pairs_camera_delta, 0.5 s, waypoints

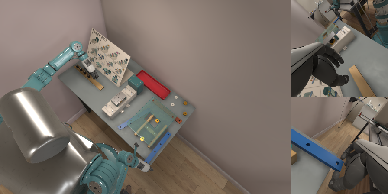R 0 430 1043, 10 25 96, 77 59 -23, 25, tips 16 19 106, 16 75 108, 6 44 73. L -379 -155 1146, -7 44 89, -75 -61 24, 34, tips 15 -22 124, 24 -72 125, 6 -72 125. Base. Camera 1120, 7 -44 -90

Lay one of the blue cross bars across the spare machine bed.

R: position x=+17 y=-21 z=+2 rotation rx=-0.3 ry=+0.1 rz=+0.1 grip=+1 thumb thumb_x=+0 thumb_y=+0 thumb_z=+1 index index_x=+0 index_y=+0 index_z=+0 middle middle_x=+0 middle_y=+0 middle_z=+1 | L: position x=+1 y=+0 z=+0 rotation rx=-0.1 ry=-0.1 rz=+0.0 grip=+1 thumb thumb_x=+0 thumb_y=+0 thumb_z=+0 index index_x=+0 index_y=+0 index_z=-1 middle middle_x=+0 middle_y=+0 middle_z=+0 | base forward=+0 left=+0 turn_left=+0.0
